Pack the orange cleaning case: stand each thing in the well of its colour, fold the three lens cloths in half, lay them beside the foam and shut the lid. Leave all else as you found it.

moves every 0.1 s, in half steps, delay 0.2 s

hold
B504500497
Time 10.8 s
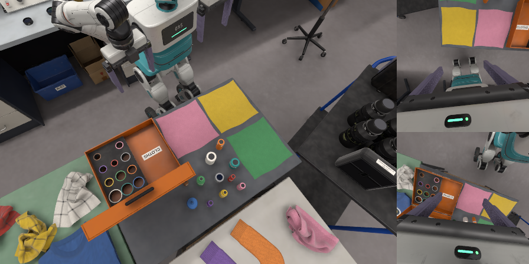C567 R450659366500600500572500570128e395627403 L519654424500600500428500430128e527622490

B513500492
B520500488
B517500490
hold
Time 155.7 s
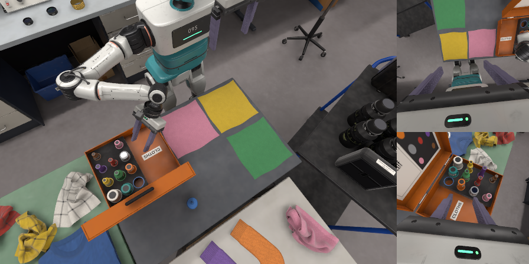C567 R448713321463580453422501563063e398657355 L530631390500600500419500441128e547600454

R600506493487490508500e625440486
R598506489485490508500e624462494
R599508487485490508500
R601512485485492508500
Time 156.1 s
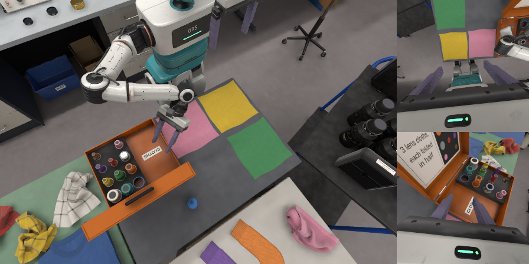C567 R473714319461571442417500556063e432644348 L530631390500600500419500441128e547600454

R599514481485492508500
R593518468487492508500
R585524455487492508500
R569530438487492506500
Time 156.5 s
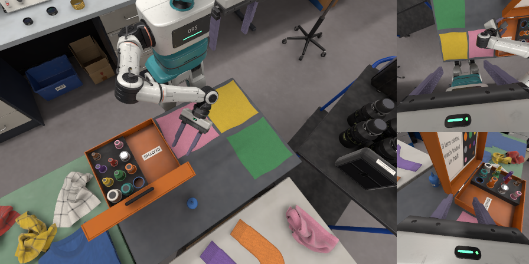C567 R492716316459562433415500552063e451646348 L530631390500600500419500441128e547600454

R554536424489494505500
R537538414491496505500
R526540409492496503500
R516542407492496503500
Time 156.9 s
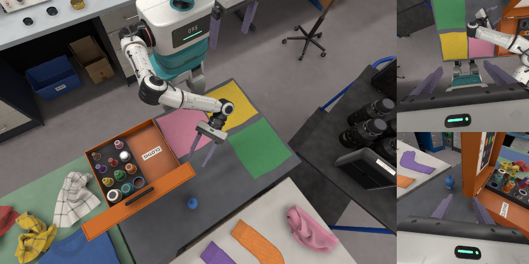C567 R508723303458553426413500549063e468655352 L530631390500600500419500441128e547600454

R510544410494498503500
R496542421496498501500
R485538431
R479530447
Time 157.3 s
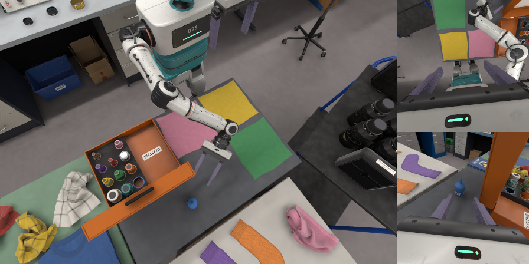C567 R512733282457548423413500549063e477670356 L530631390500600500419500441128e547600454

R479524461
R485514478
hold
hold
